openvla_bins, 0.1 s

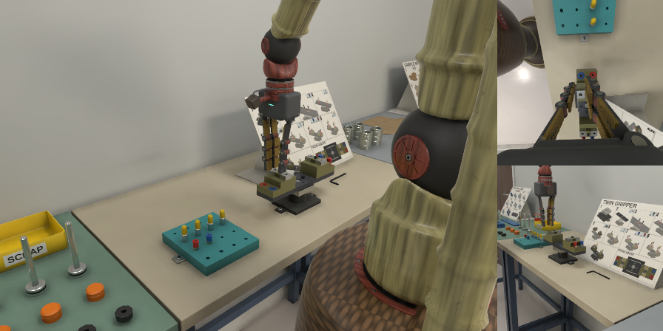R 70 -6 927, 0 92 39, -68 -29 67, 22. Camera 504, 1 -93 -38

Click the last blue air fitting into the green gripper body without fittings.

114 135 117 128 128 128 44
